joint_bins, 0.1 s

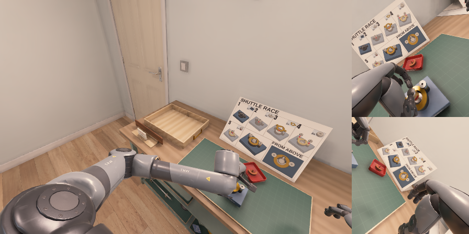R joints 25 106 -68 129 -20 -27 107, 492 -319 925, 31 -7 -95, 93 22 29, 62, tips 16 7 124, 27 86 125, 6 86 125, -13 40 66. L joints 42 37 -64 113 24 -74 65, 523 -18 883, -5 -5 -100, -96 28 4, 8, tips 17 -28 108, 25 -60 109, 6 -45 65, -13 -42 58. Torso joints 668. Camera 126 44 1441, 71 41 -57, 50 -87 0

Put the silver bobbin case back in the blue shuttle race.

128 128 128 128 128 128 128 165 128 128 128 128 128 128 128 128 128 128 128 128 128 127 127 127 127 129 128 0 128 128 128 128 128 128 128 128 128 128 128 128 128
